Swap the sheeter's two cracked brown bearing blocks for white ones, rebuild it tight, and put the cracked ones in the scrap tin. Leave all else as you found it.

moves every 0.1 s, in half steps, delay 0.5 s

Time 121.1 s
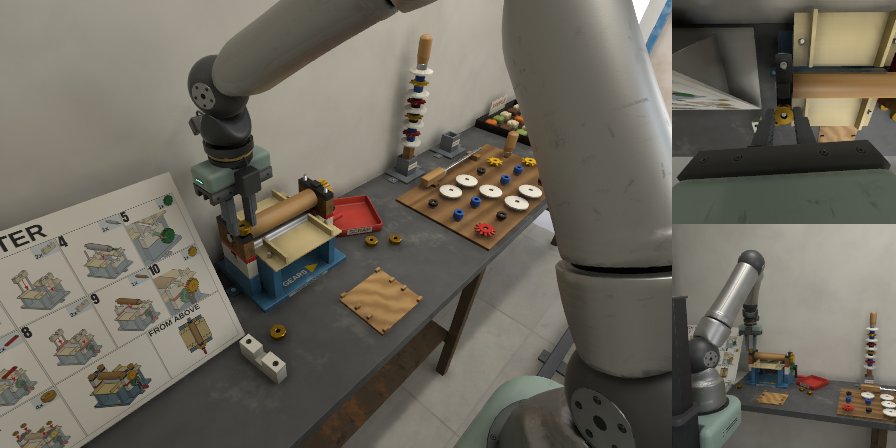C538 R464596374500600500558500582025e538495345

R500500500500396500500e518528531
R500500500500410500500
R500500500500428500500
R500500500500452500500
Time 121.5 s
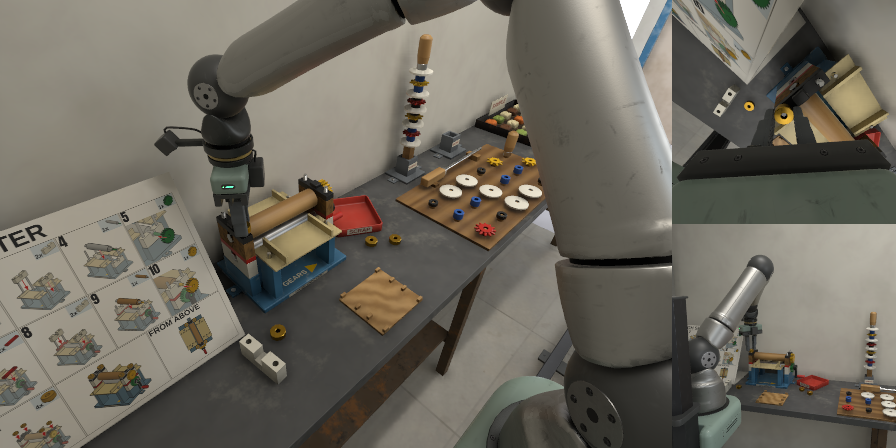C538 R464596374500600500479500598025e543500352

R500500500500472500511
R500500500500486500500
hold
hold
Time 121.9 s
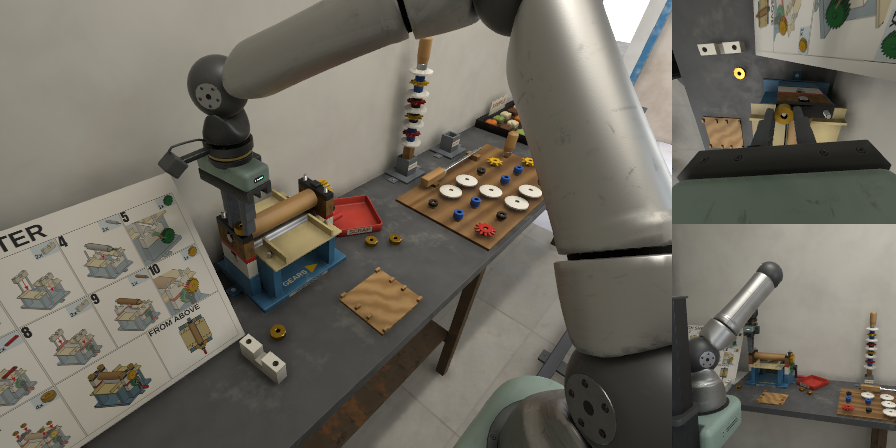C538 R464596374500600500416500555025e547505358

hold
hold
R500500500500544500500e494492492
R500500500500588500500
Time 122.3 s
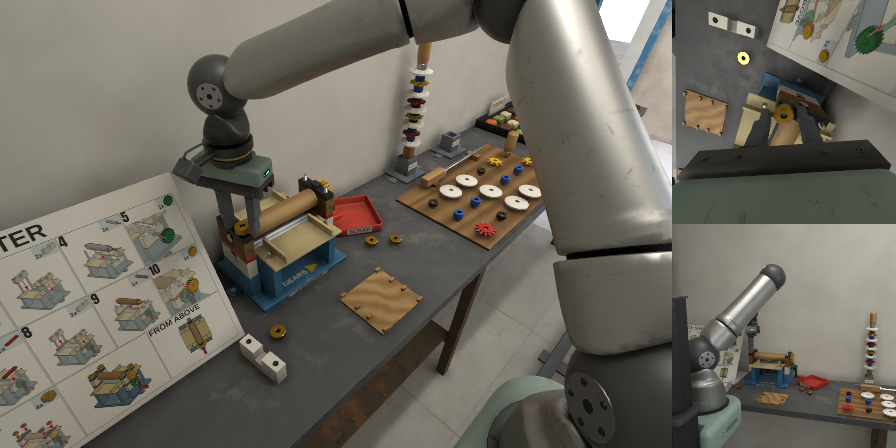C538 R464596374500600500405500532036e548507360

R500500500500604500500
R500500500500606500500
R500500500500606500500e481478473
R500500500500608500500
R500500500500608500500
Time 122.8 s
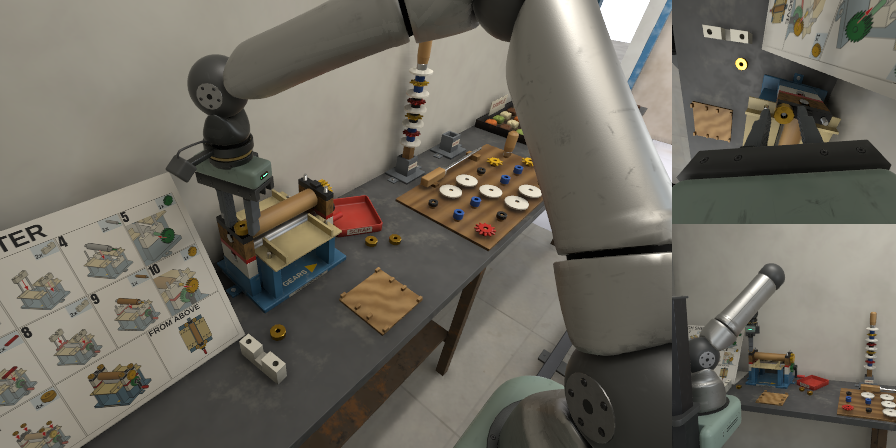C538 R464596375500600500415500553036e548506359

R500500500500606500500
R500500500500606500500e481484475
R500500500500608500500
R500500500500608500500
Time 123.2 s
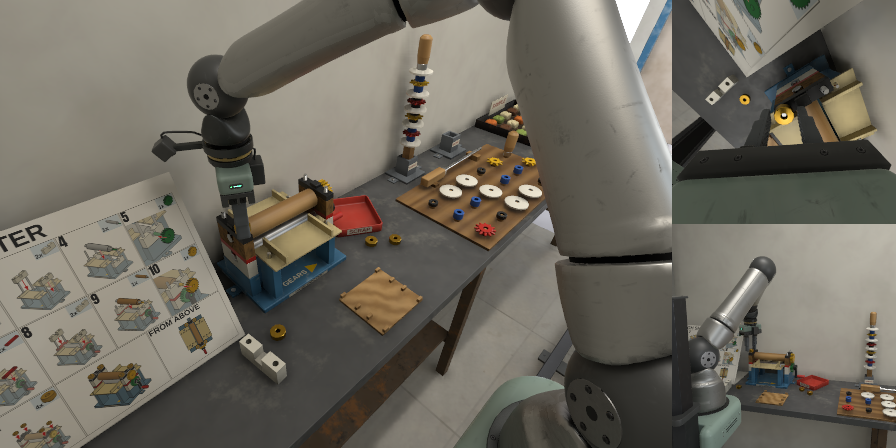C538 R464596374500600500481500598036e543500352

R500500500500608500500
R500500500500606500500
R500500500500606500500e483492479
R500500500500608500500
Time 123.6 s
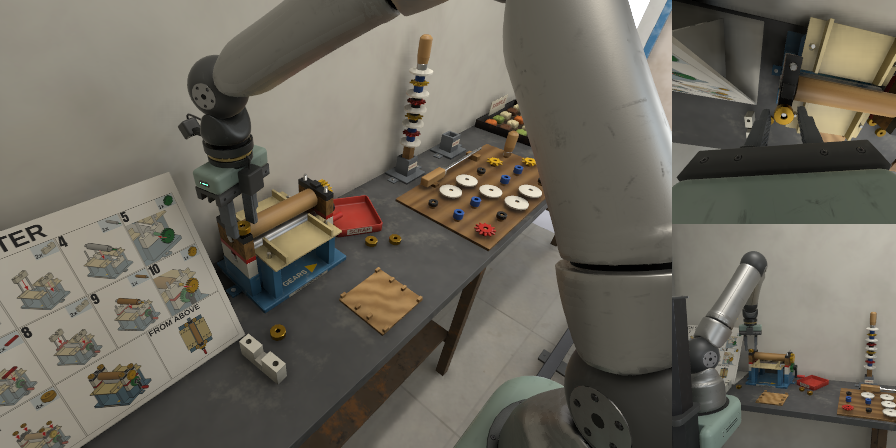C538 R464596374500600500560500580036e539496346

R500500500500608500500
R500500498500606500500
R500500500500604500500
R500500500500596500500e487498483
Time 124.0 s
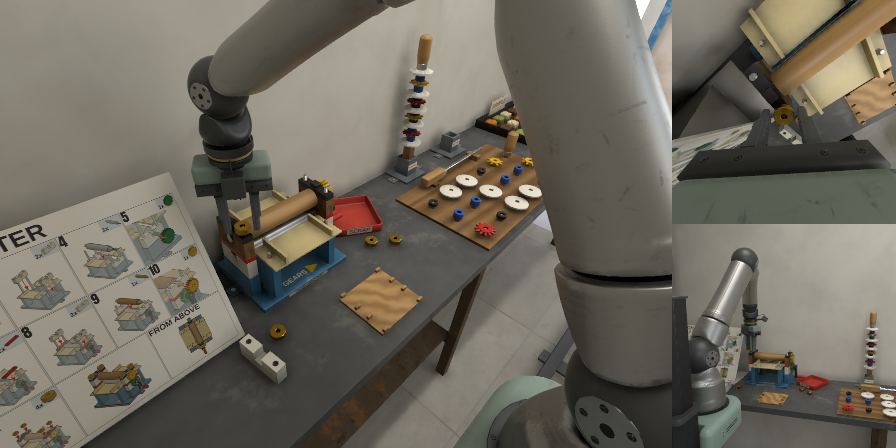C538 R464596374500600500599500510036e534492339

R500500500500580500500
R502500500500546500500
R500500500
R500500500500502500500
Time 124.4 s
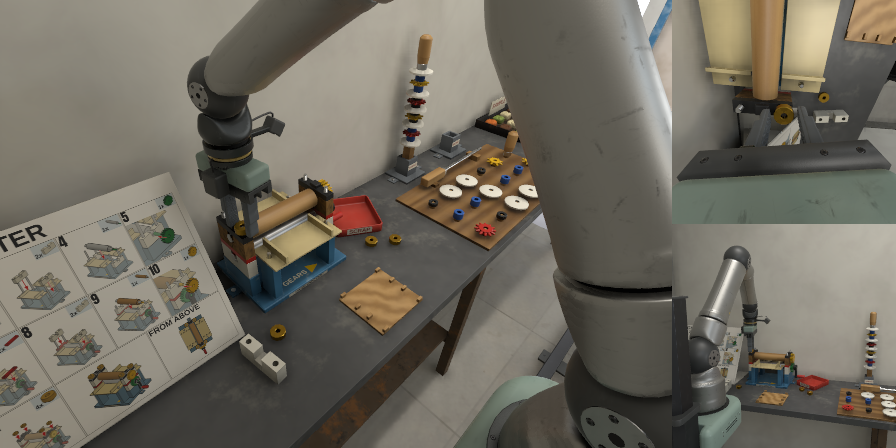C538 R464596374500600500568500426036e529490332

R500500500500500500464
hold
hold
hold
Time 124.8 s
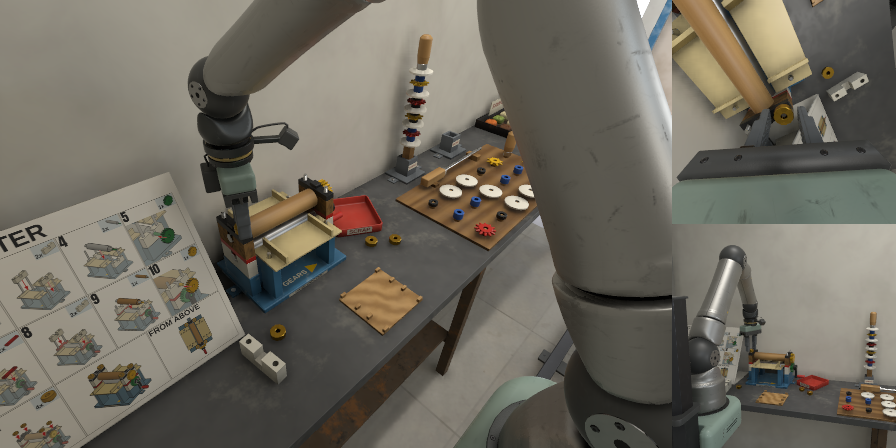C538 R464596374500600500535500406036e527490330

R500500500500494500500
R500500500500460500500
R500500500500424500500
R500500500500404500500
R500500500500396500500e521506525
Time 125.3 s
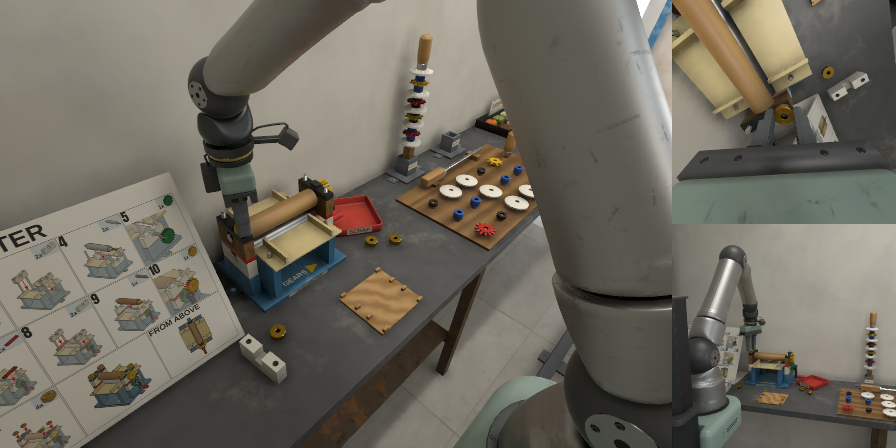C538 R464596374500600500535500406025e527490330

R500500500500394500500
R500500500500392500500
R500500500500392500500
R500500500500392500500e522510529
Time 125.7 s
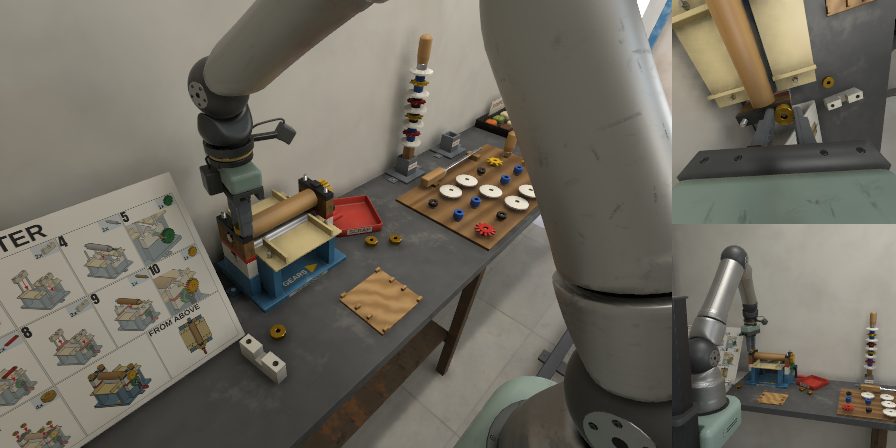C538 R464596374500600500569500427025e529491333

R500500500500392500500
R500500500500392500500
R500500500500394500500
R500500500500392500500e522518531
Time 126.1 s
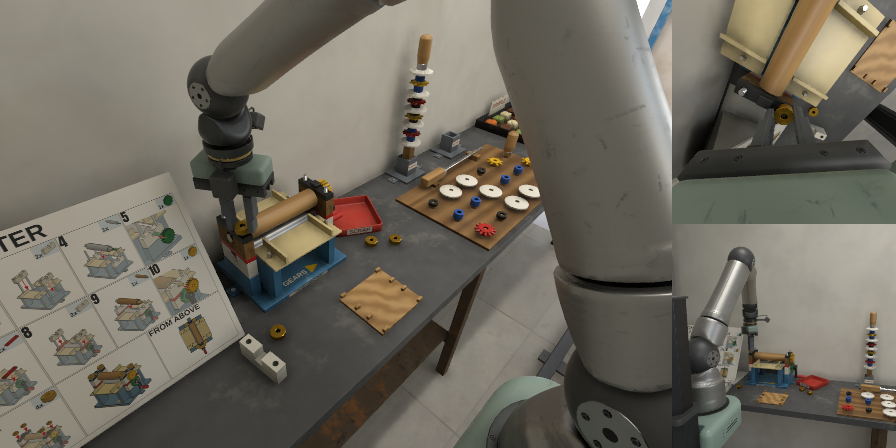C538 R464596375500600500600500501025e534492338

R500500500500392500500
R500500500500392500500
R500500500500392500500e522524531
R500500500500394500500
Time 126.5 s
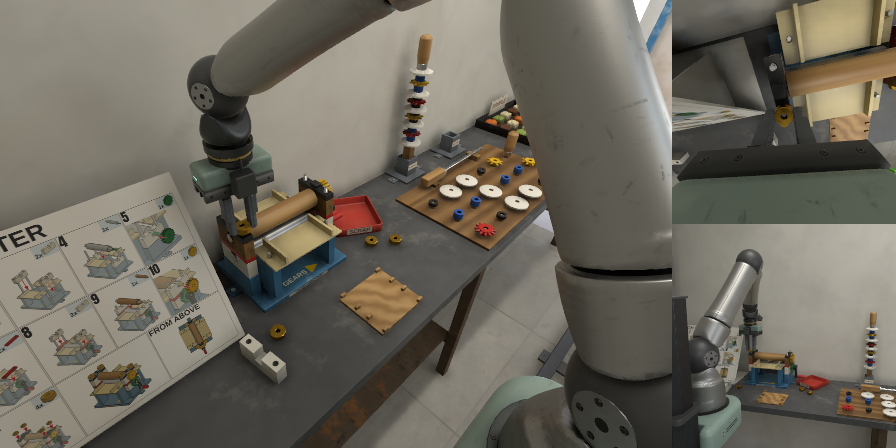C538 R464596374500600500574500568025e537494343

R500500500500394500500
R500500500500396500500e518528533
R500500500500410500500
R500500500500428500500
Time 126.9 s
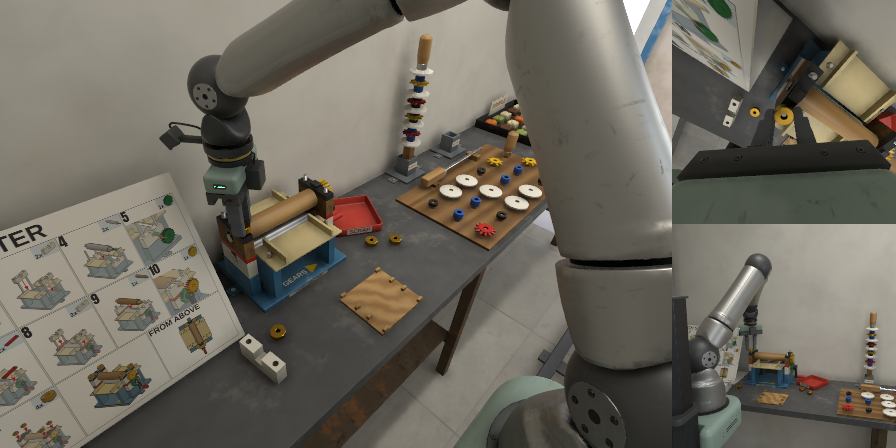C538 R464596374500600500499500600025e542498350

R500500500500450500500
R500500502500472500511
R500500502500488500500
R500500500
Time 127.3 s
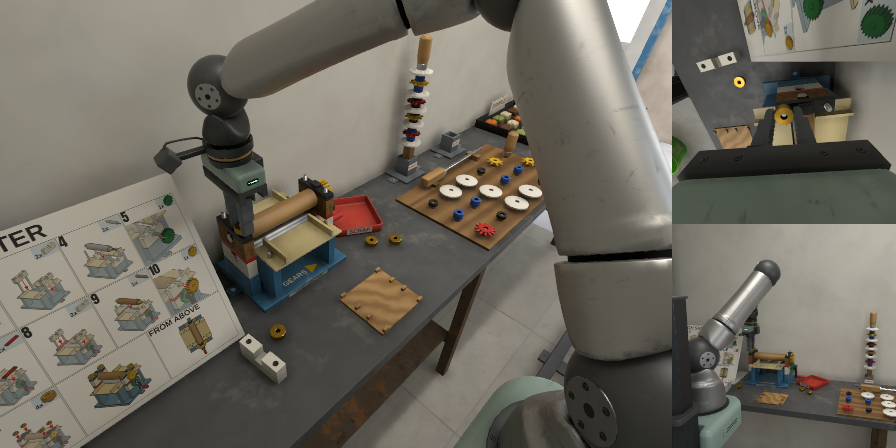C538 R464596374500600500426500568025e546504357

hold
hold
hold
R500500500500544500500
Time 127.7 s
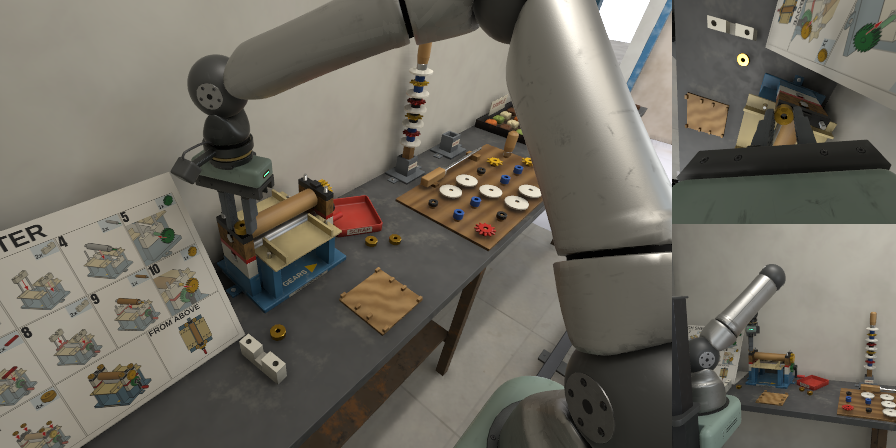C538 R464596374500600500406500533036e548507360

R500500500500588500500e487478479
R500500498500602500500
R502500500500606500500
R500500500500608500500
R498500500500606500500e479480473
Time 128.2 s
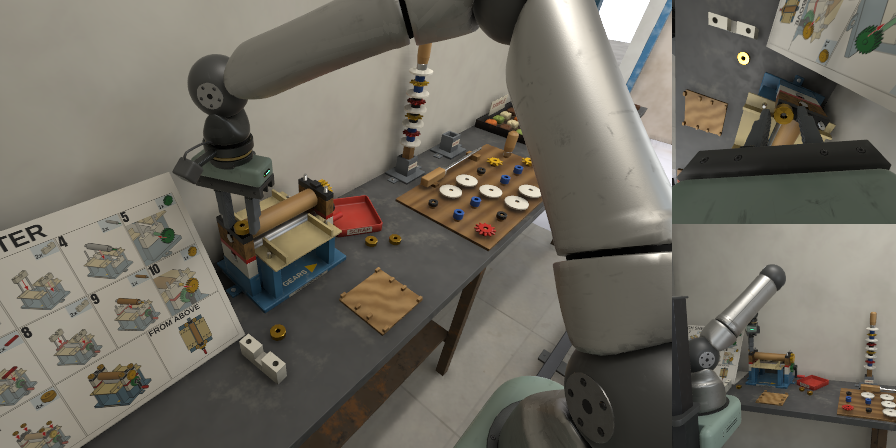C538 R464596375500600500407500537036e548507360

R500500500500608500500
R500500500500608500500
R500500500500606500500
R500500500500606500500e481486475
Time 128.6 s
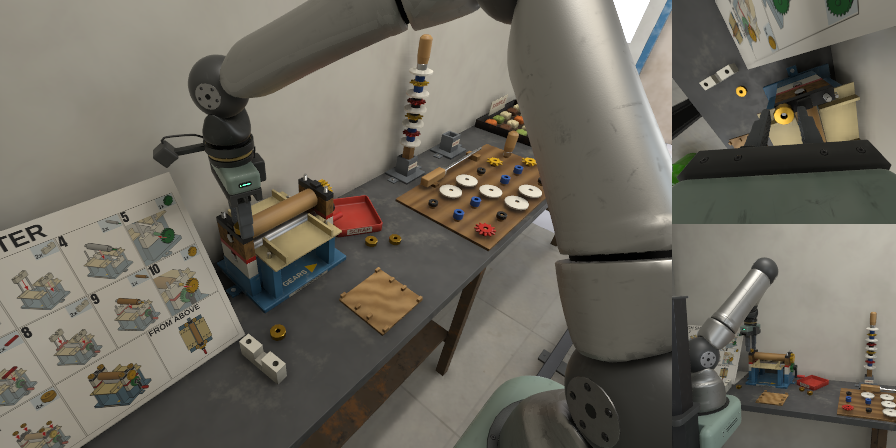C538 R464596374500600500471500596036e543500352

R500500500500608500500
R500500500500608500500
R500498500500606500500
R500500500500606500500e483492479
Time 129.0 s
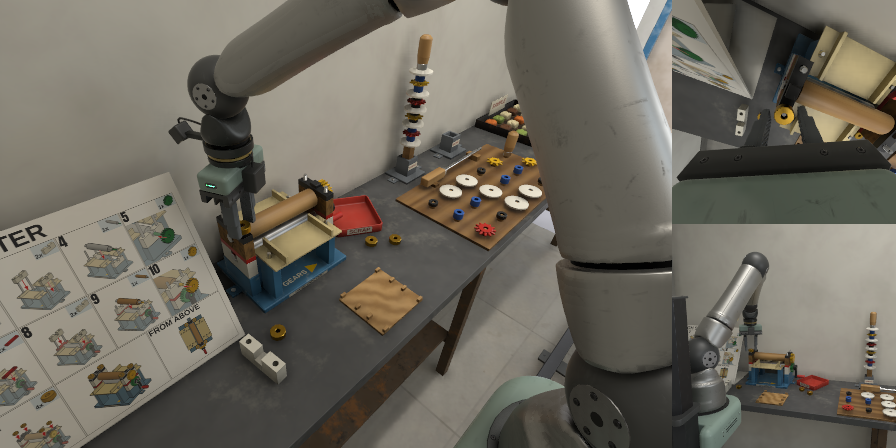C538 R464596374500600500542500591036e540496347

R500500500500606500500
R500500500500608500500
R500500500500608500500
R500500500500604500500
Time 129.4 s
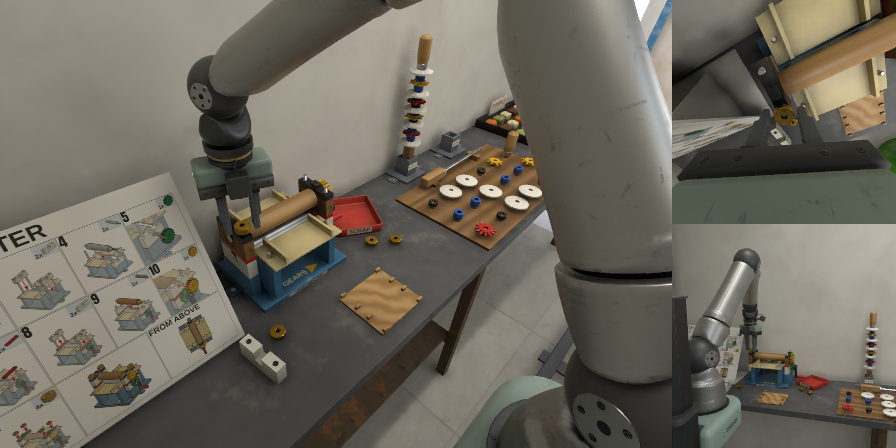C538 R464596374500600500598500520036e534492339

R500500500500594500500
R500500500500580500500e491498487
R500500500500546500500
R500500500500514500500
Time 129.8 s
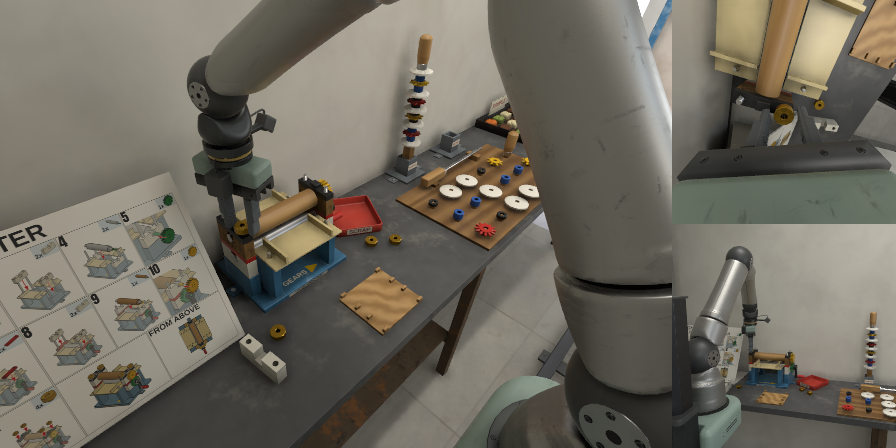C538 R464596374500600500586500450036e531491335

hold
R500502500500500500464
hold
hold
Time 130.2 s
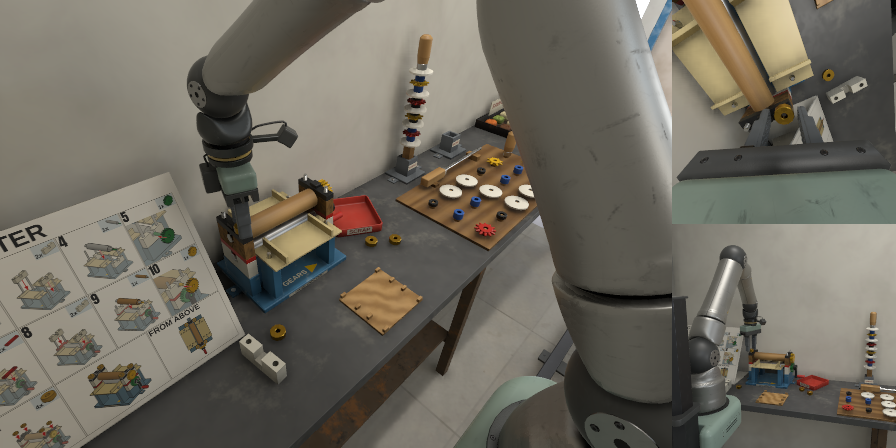C538 R464596375500600500537500407036e527490331

hold
R500500500500494500500
R500500500500460500500
R500500500500424500500
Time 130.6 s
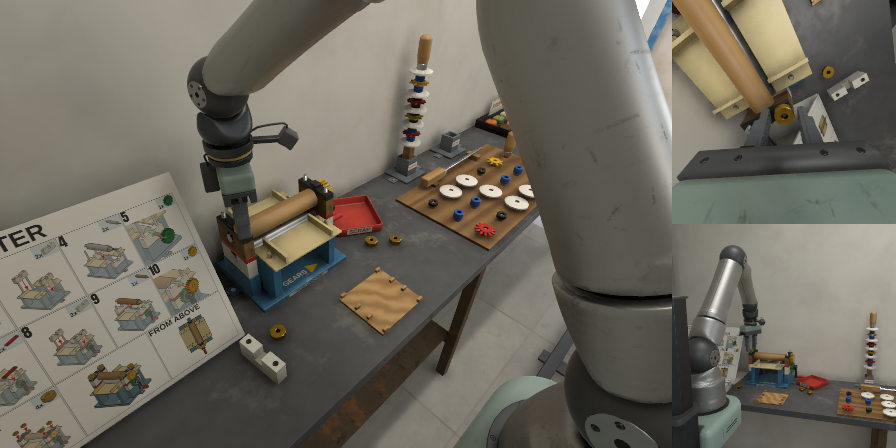C538 R464596374500600500535500406026e527490331

R500500500500404500500
R500500500500396500500e521506525
R500500500500392500500
R500500500500392500500
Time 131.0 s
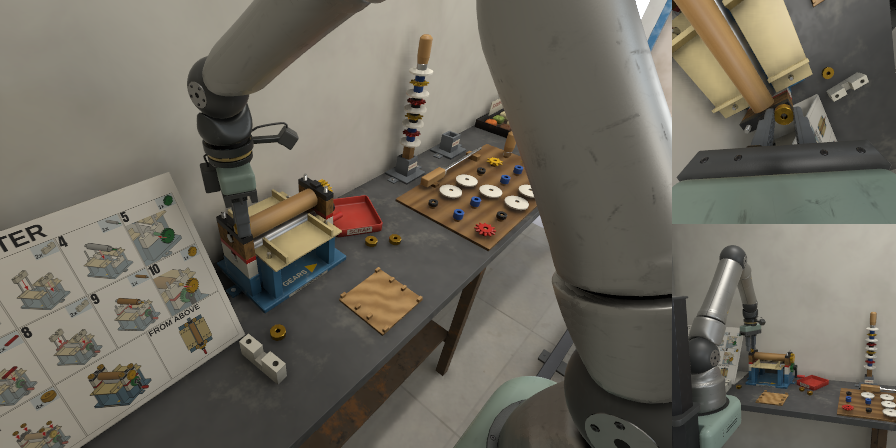C538 R464596374500600500541500409025e527490331

R500500500500392500500
R500500500500392500500e523510527
R500500500500392500500
R500500500500394500500
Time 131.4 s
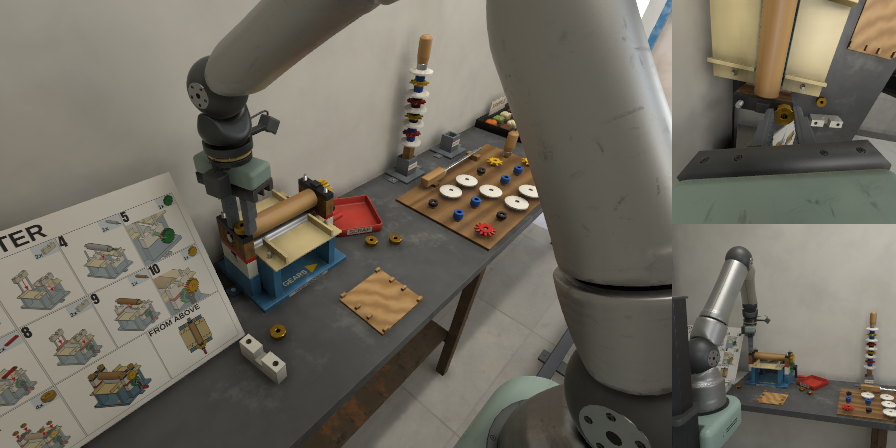C538 R464596374500600500592500461025e531491335

R500500500500394500500
R500500500500392500500e524518531
R500500500500392500500
R500500500498392500500
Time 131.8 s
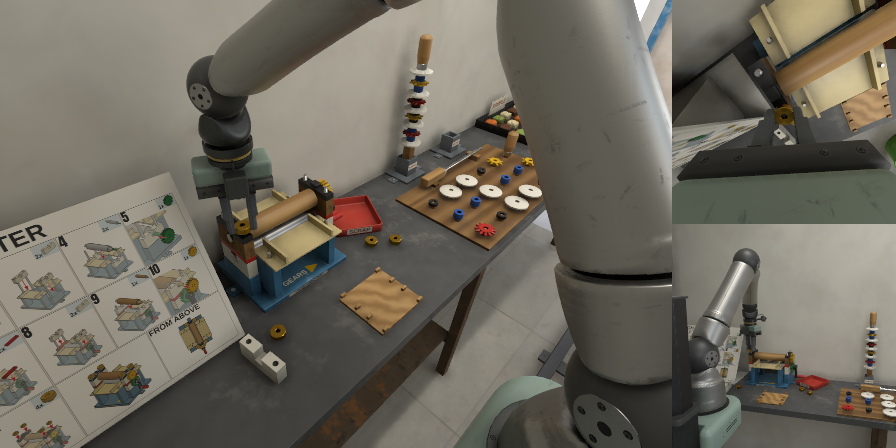C538 R464596374500600500591500542025e535493340

R500500500500392500500
R500500500500392500500e522524533
R500500500498394500500
R500500500500396500500
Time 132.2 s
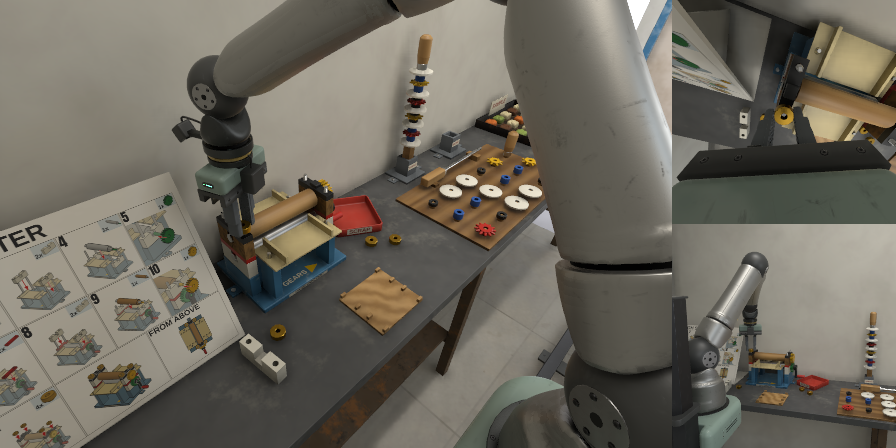C538 R464596374500600500530500595025e540496347

R500500500500410500500
R500500500500428500500e513524523
R500500500500452500500
R500500500500472500511
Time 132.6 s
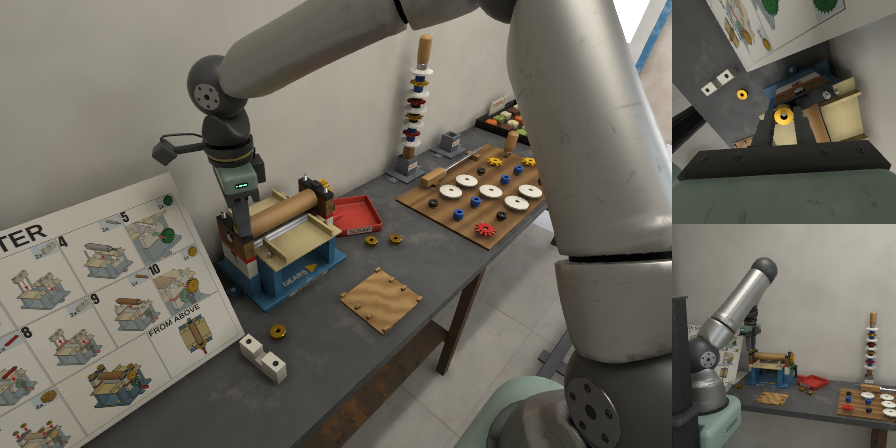C538 R464596374500600500449500586025e544501353

R500500500500488500500
hold
R500500498500500500500
hold
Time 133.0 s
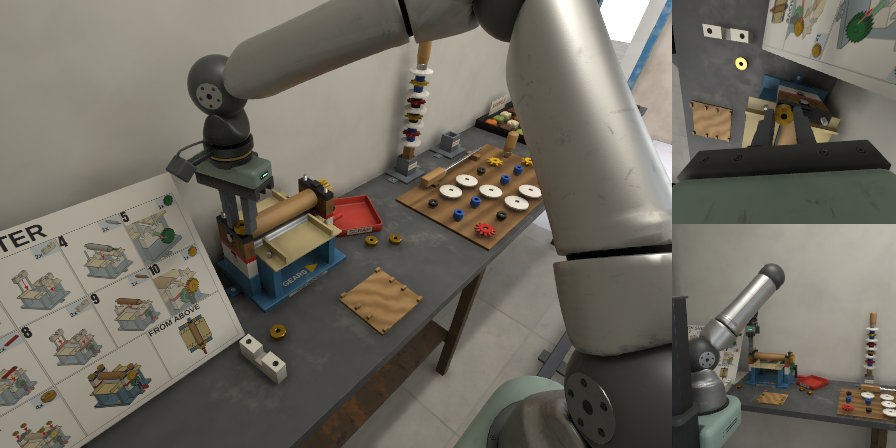C538 R464596375500600500408500540025e548506359

hold
hold
R500500500500542500500
R500500500500586500500
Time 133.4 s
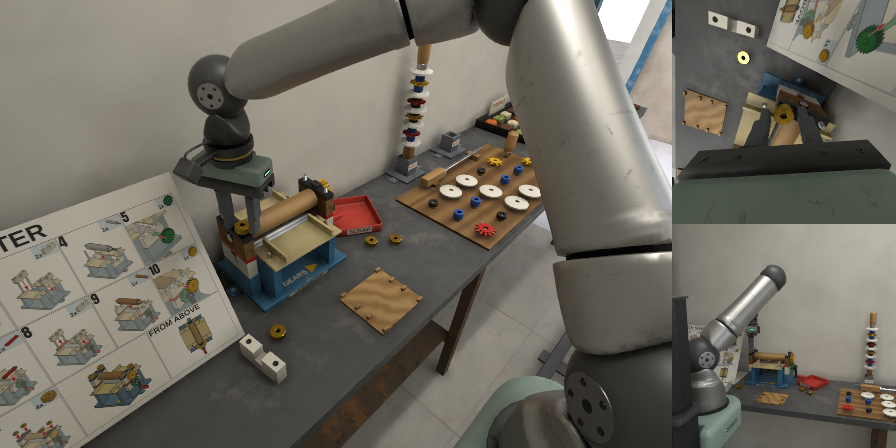C538 R464596374500600500405500532036e548507360

R498500500500600500500e483474473
R500500502500602500500
R500500502500604500500
R500500498500602500500e481478473
R500500500500592500500
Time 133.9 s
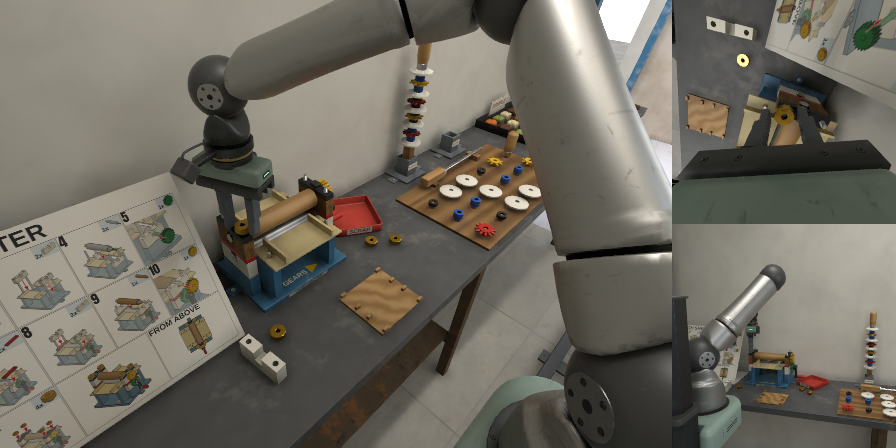C538 R464596374500600500415500552036e547504357

R500500500500576500500
R500504500500544500500
R500508500500514500500
R500508500
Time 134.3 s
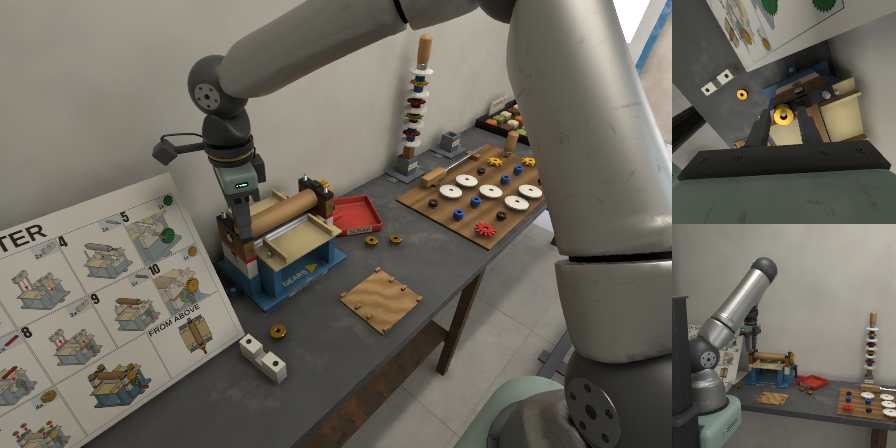C538 R464596375500600500468500595036e543500352

hold
hold
R500500500500500500464
hold
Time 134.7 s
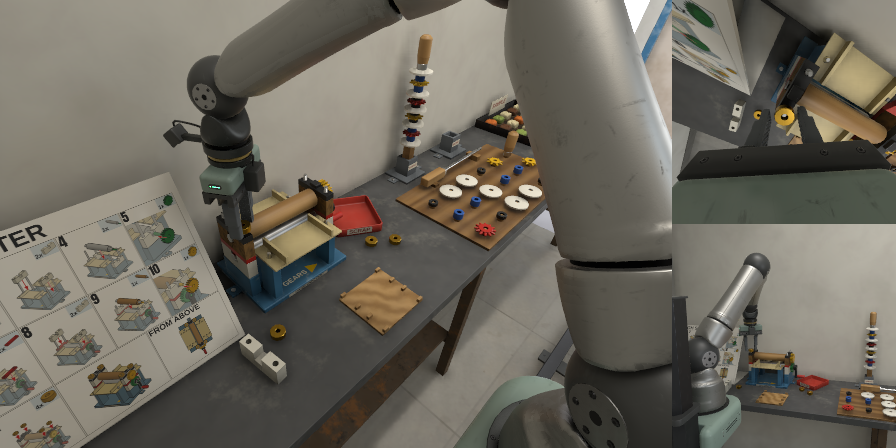C538 R464597374500600500523500597036e540497348

hold
hold
hold
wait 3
R500498500
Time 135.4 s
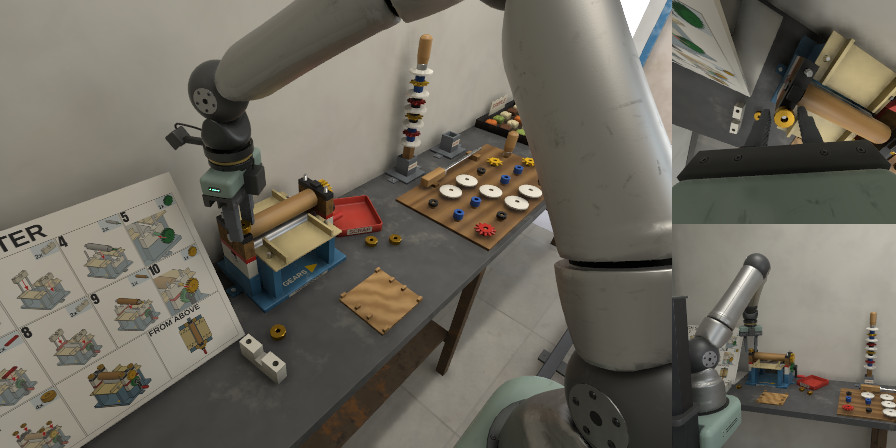C538 R464598374500600500524500597036e540497348

R500492500
R500488500
R500492500
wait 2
R500494500
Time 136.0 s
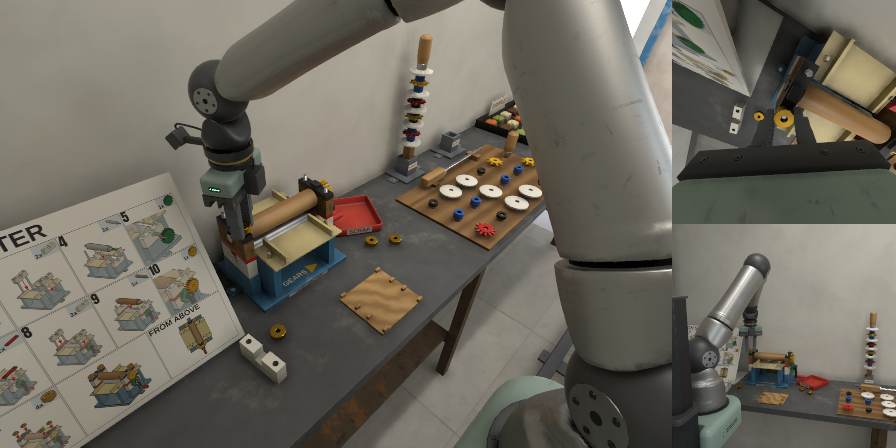C538 R464598374500600500524500597025e540497348

R500486500
R500478500
R504472496
R519476481500508500500
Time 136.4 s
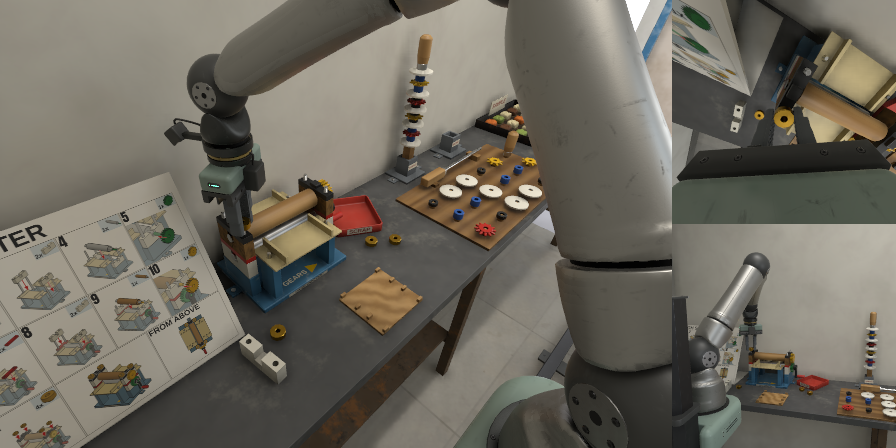C538 R464596374500600500524500597025e540497348

R536488460500518500500e528468467
R553510441500528500500
R564530431500532500500
R566546428498534500500
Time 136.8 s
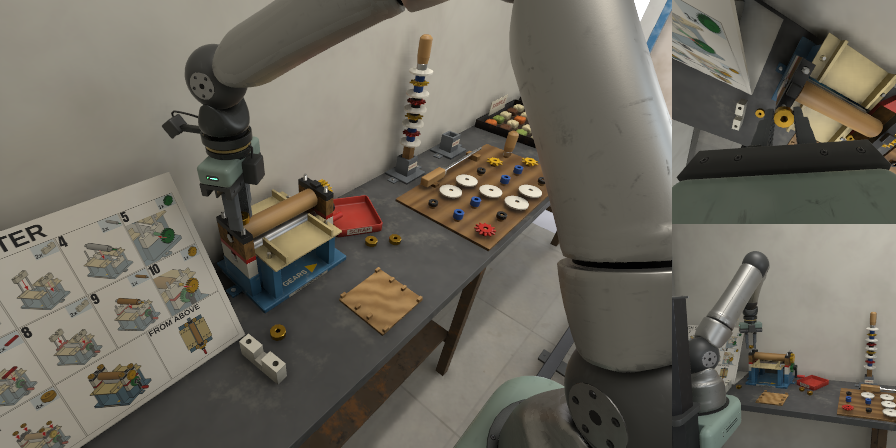C538 R464592374500600500524500597025e541496347

R566560430498534500500
R560572437500534500500
R549582445500534498500
R534592460498528498500
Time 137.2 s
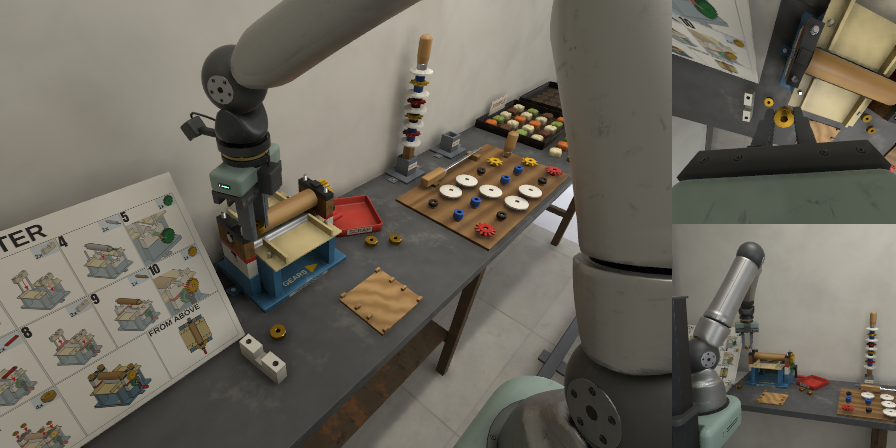C538 R473592364500600501539500592025e546489339

R521596477498522500500e456532538
R513588489500512500500e450538539
R504576496e448536533
R500558500
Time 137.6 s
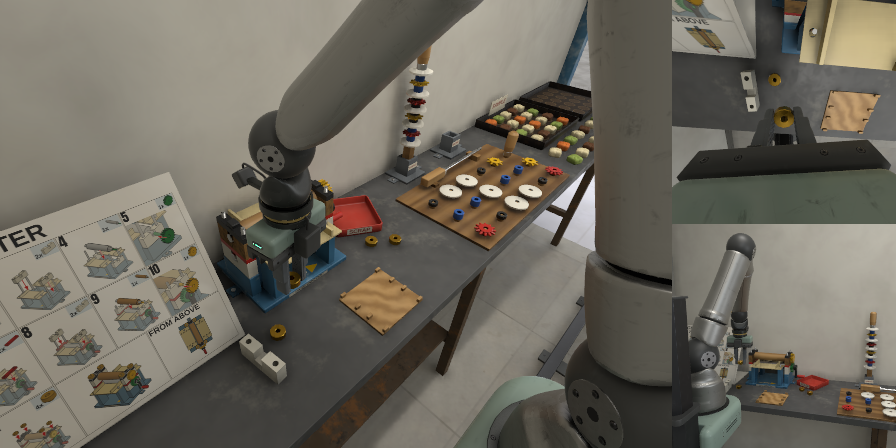C538 R487607350500600501562500578025e548483330

R500542500
R500528500
R498518500
R500510500
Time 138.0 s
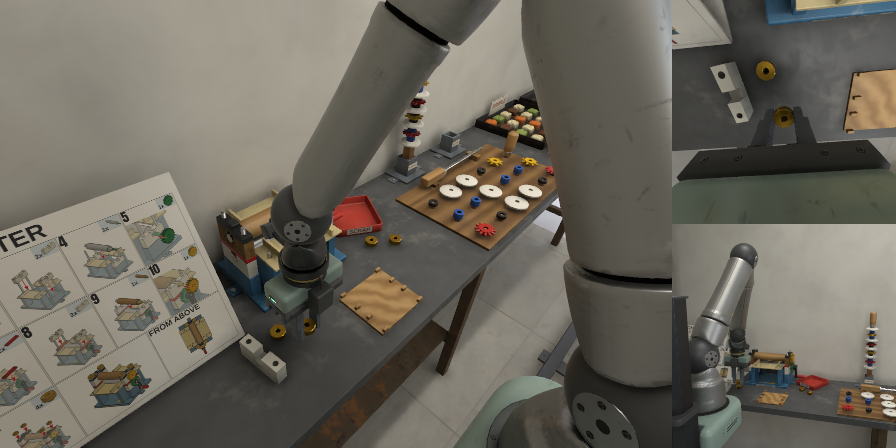C538 R492627345500600500572500569025e538489336

R500506500
hold
hold
R500500500500500500511
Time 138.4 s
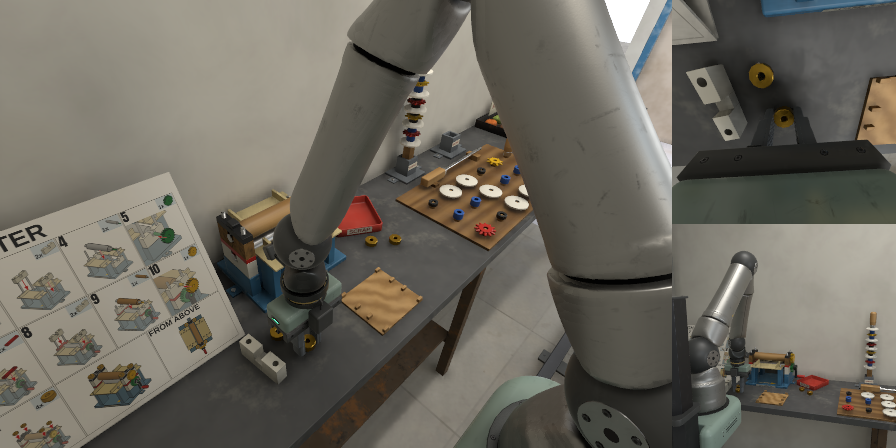C538 R492636345500600500572500570025e530495340

hold
hold
hold
hold
hold
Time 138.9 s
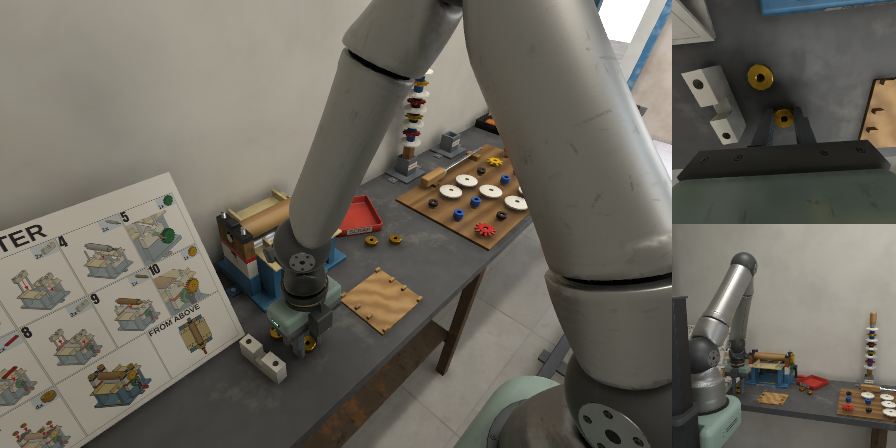C538 R492637345500600500572500570025e528496340

R500494500
R500484500
R500474500
R500462500500498500490
R498444502500480500500
R494424508500460500500
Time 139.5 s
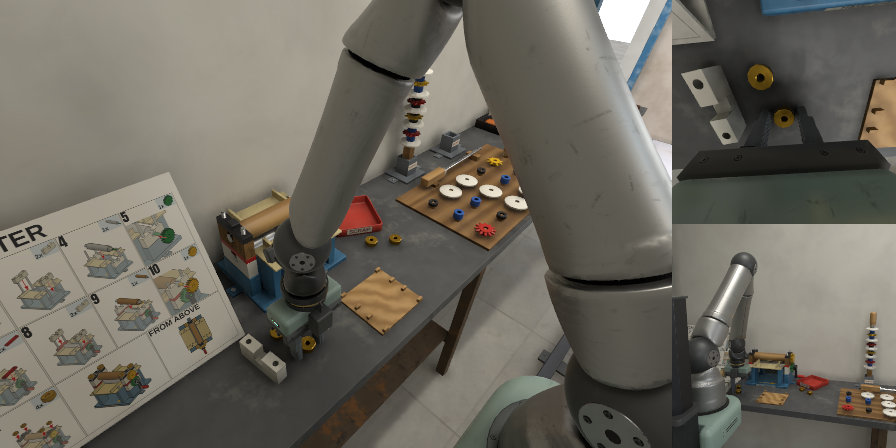C538 R492637345500600500572500570036e528496340

R485406519500442500500
R474394529500428500500e575478492
R460396544500422500500e558494507
R447406559498422500500
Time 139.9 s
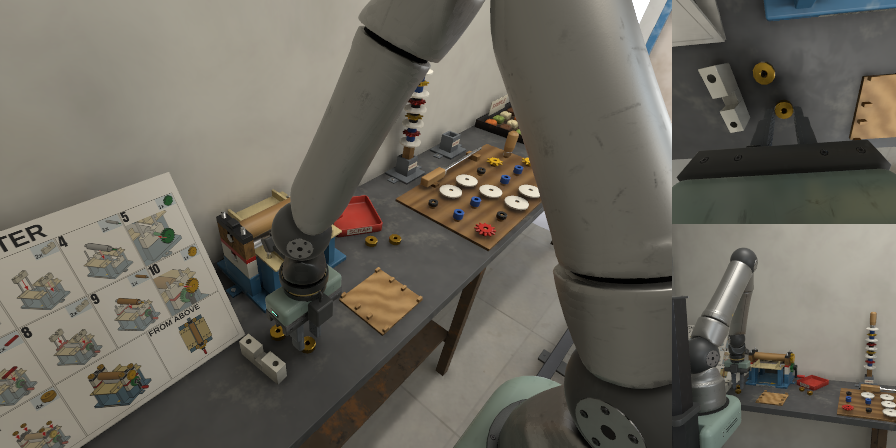C538 R492630345500600500570500572026e533493339

R434424570498422500500
R426440580500422500500
R421460586500422500500
R421478586500424500500
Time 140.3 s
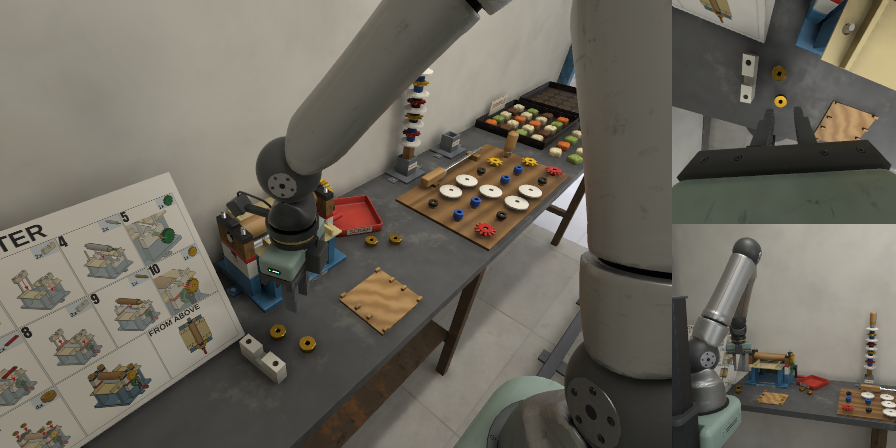C538 R487608350500600501529499596026e548486335

R432502572500436500500e460572566
R449520553502450500500e465564550
R472532531502472502500e478542529
R489534509
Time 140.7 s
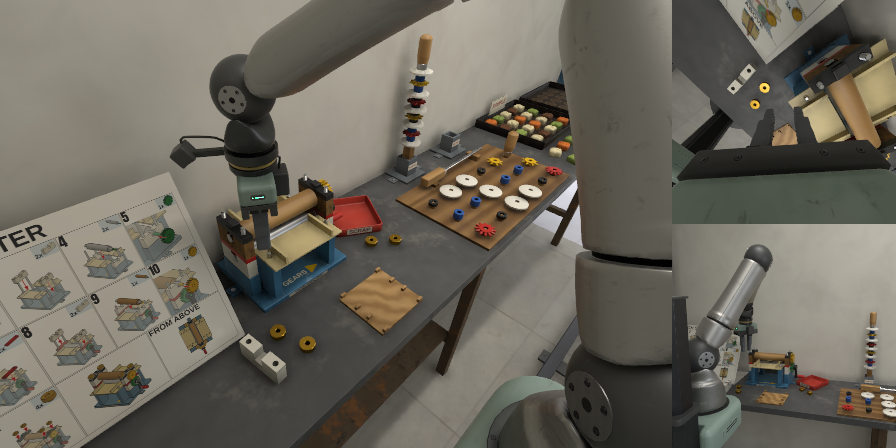C538 R470591368500600500462500593026e550495348

R498526502
R500520500500500500500
R500514500
R500508500500500500474
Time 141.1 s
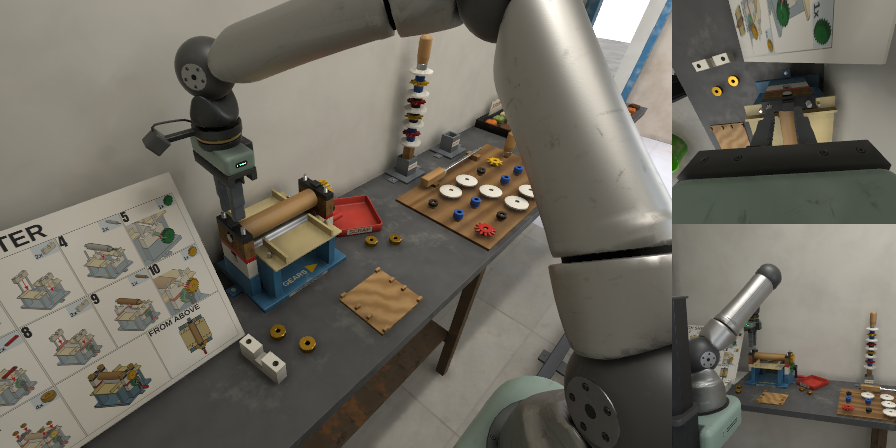C538 R459594380500600500431500572026e543508359

hold
hold
hold
hold
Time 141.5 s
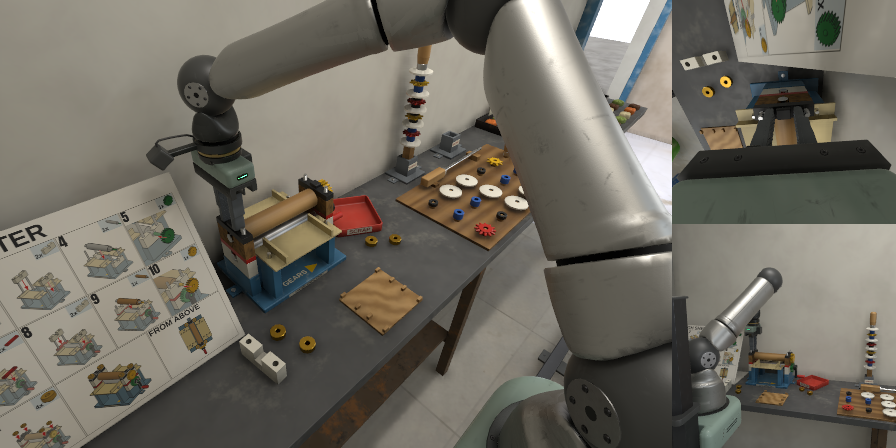C538 R459598380500600500430500572026e542510360

hold
R500488500
R500476500
R500460500
R502446494
R512440467
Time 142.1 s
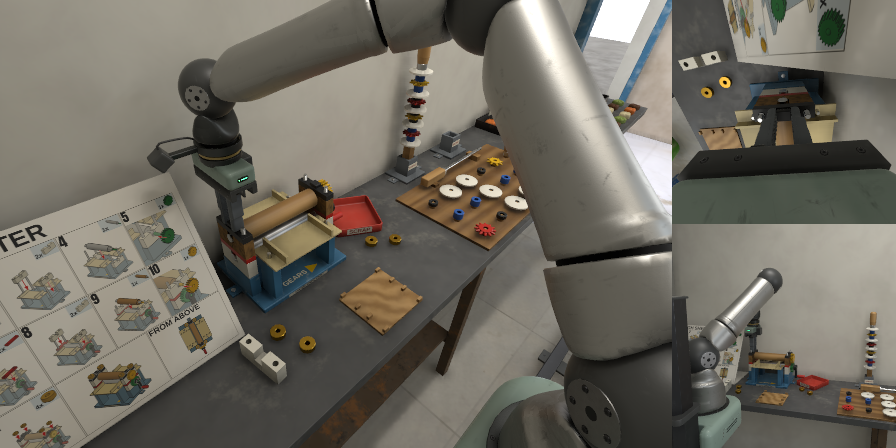C538 R459599380500600500430500572019e542510360

R519444437
R523458407e530446456
R524474387e529448451
R521492377e517454449
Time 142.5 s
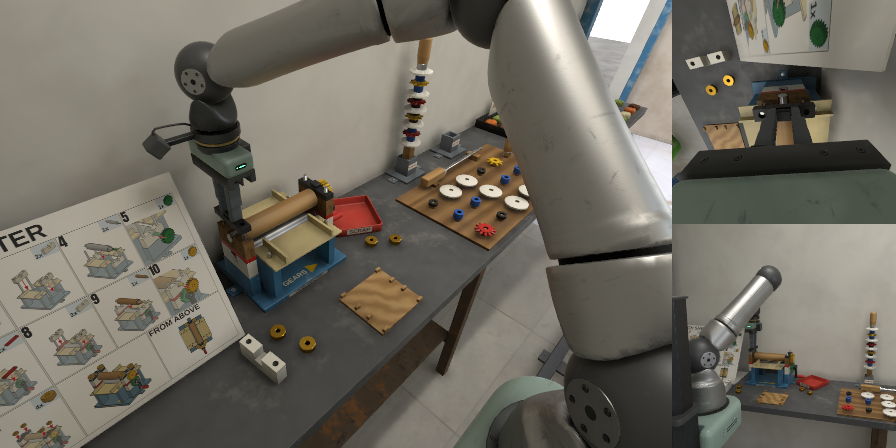C538 R459590380500600500430500572019e543506358

R511510374
R498536384
R488560395
R478586419
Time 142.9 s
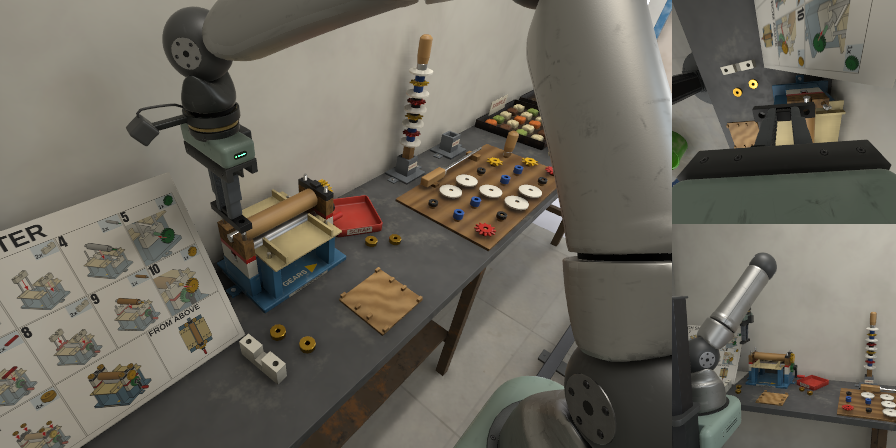C538 R464581360500600500431500572019e549494348

R475604445e429538522
R480614469e428550530
R487616485e432552528
R494602496e445546523
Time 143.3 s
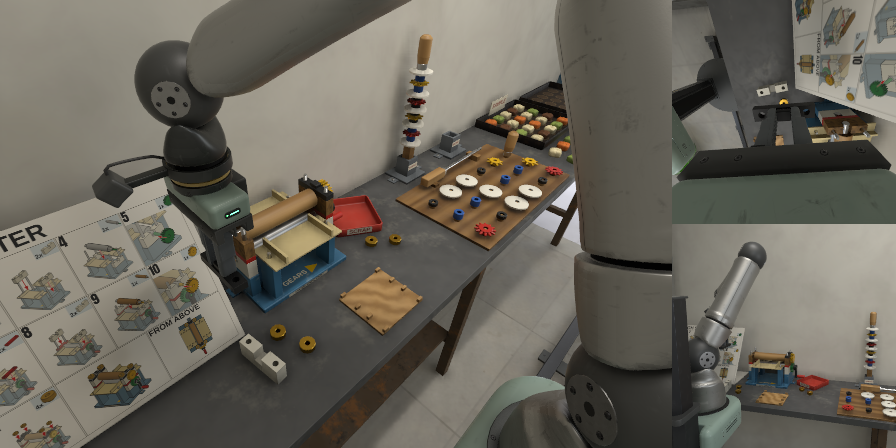C538 R464588334500600500431500572019e545489340

R498584500e457538516
R502566500e465532512
R502552500e473526509
R500538502e480520505
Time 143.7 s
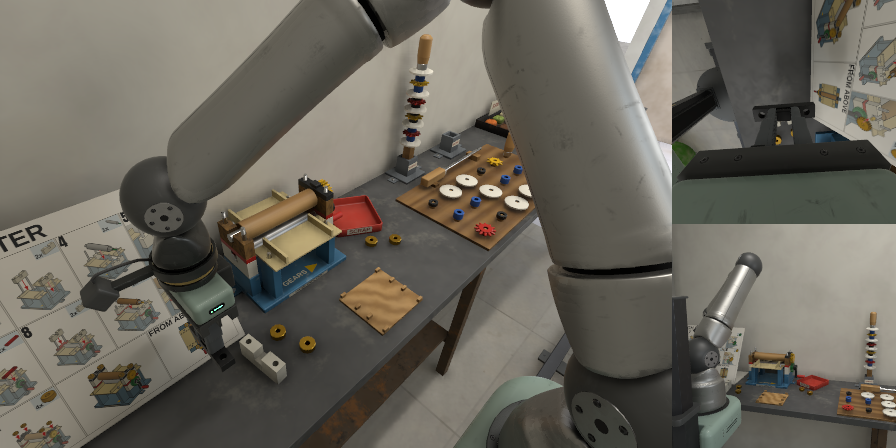C538 R460613326500600499431501572019e529499345

R500528500e484516503
R500520500e490510503
R500512500e492508502
R500506500
